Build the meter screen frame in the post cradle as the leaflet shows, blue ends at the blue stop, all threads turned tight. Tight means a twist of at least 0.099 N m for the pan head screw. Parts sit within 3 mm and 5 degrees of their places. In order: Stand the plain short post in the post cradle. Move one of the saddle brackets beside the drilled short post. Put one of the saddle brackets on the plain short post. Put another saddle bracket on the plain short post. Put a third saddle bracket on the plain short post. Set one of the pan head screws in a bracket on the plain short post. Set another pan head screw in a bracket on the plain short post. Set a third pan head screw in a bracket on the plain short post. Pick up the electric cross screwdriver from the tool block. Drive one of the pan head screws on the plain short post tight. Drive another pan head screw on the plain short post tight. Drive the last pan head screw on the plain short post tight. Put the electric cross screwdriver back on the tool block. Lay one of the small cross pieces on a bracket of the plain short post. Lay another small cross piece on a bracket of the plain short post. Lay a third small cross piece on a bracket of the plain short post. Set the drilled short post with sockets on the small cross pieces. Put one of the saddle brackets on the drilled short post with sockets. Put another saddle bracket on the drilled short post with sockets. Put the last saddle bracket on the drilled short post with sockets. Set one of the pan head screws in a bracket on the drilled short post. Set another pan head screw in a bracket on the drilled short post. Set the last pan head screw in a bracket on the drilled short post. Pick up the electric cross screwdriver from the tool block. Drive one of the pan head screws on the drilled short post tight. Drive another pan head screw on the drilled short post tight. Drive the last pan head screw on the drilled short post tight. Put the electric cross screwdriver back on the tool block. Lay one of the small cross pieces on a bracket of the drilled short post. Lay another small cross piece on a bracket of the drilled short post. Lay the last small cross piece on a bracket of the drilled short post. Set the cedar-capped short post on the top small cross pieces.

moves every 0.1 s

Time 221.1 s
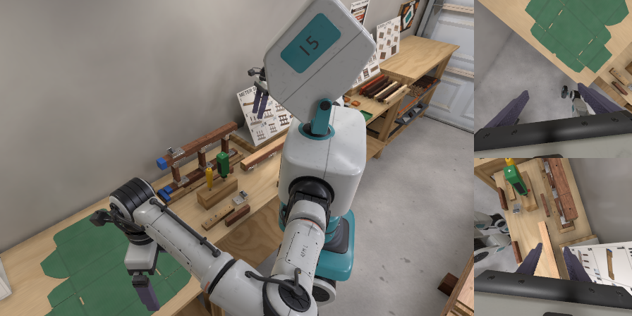C539 R526688557481597483471511595055e608637550 L453662337500600500498500600128e514611296

R557507536502507495500
R557507536502507495500e532500484
R557507536502508495500e527502485
R556508535502508495500e525500484
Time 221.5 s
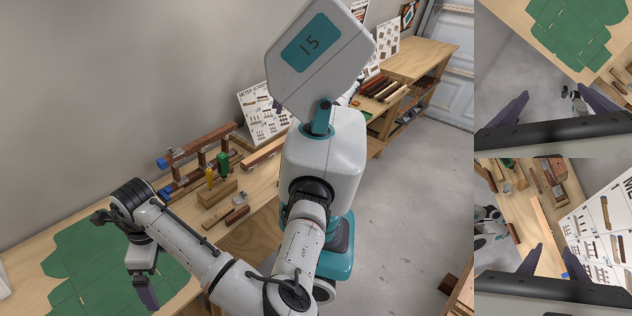C539 R551691573486598487482510598055e622637542 L453662337500600500498500600128e514611296

R557509535503508495500e520498486
R557511535503508495500e517497487
R556512535503508495500e514498489
R556513536503508495500e510500492
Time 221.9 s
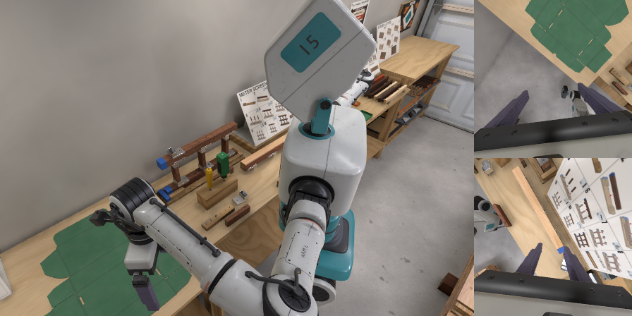C539 R573695586491599491493508599055e630636536 L453662337500600500498500600128e514611296

R555516535503508495500
R554520534504508495500
R552526533504508496500
R548533531504508496500e499505501
